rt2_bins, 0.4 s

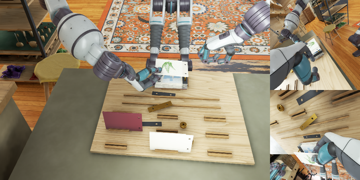R 638 -56 96, -65 76 -5, 2 -5 -100, 0, tips 22 48 153, 30 68 154, 5 68 155. L 606 171 122, 0 0 -100, 1 100 0, 13, tips 24 -35 133, 26 -82 136, 9 -55 92. Base. Camera 1431 -30 772, -71 -11 -70, -11 99 -5

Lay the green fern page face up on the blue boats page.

0 128 129 124 119 128 128 255 128 128 128 128 128 128 128 128 128 128 128 128 128 128 128 226 128 128 128 128 128 128 128 128 128 128 128 128
